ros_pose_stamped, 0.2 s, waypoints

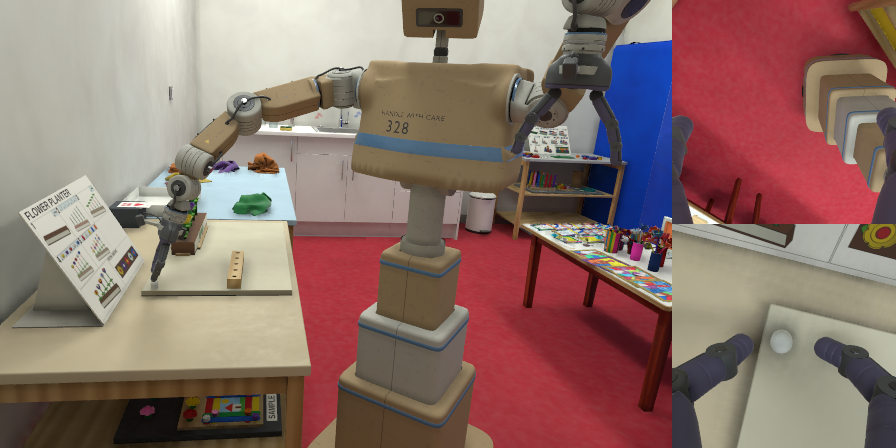R 497 -535 61, 27 -21 -94, -62 -78 0, 43, tips 0 -30 146, 0 30 147. L 417 380 475, 0 0 -100, 0 -100 0, 126, tips 0 75 146, 0 -74 147. Base. Camera 1304 495 562, -82 -50 -27, -53 85 5
right_pose: {position: {x: 0.4972, y: -0.5354, z: 0.0607}, orientation: {x: 0.930, y: -0.325, z: 0.163, w: 0.057}}
right_gripper: {position: 0.0428}
right_thumb: {thumb_x: 0.0000, thumb_y: -0.0299, thumb_z: 0.1458}
right_index: {index_x: 0.0000, index_y: 0.0295, index_z: 0.1467}
left_pose: {position: {x: 0.4167, y: 0.3798, z: 0.4747}, orientation: {x: -1.000, y: 0.000, z: 0.001, w: 0.000}}
left_gripper: {position: 0.1261}
left_thumb: {thumb_x: 0.0000, thumb_y: 0.0745, thumb_z: 0.1460}
left_index: {index_x: 0.0000, index_y: -0.0741, index_z: 0.1465}
base: {forward: 0.0000, left: 0.0000, turn_left: 0.000}

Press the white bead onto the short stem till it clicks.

right_pose: {position: {x: 0.4976, y: -0.5347, z: 0.0566}, orientation: {x: 0.932, y: -0.319, z: 0.163, w: 0.057}}
right_gripper: {position: 0.0430}
right_index: {index_x: 0.0000, index_y: 0.0292, index_z: 0.1467}
base: {forward: 0.0002, left: 0.0001, turn_left: 0.000}
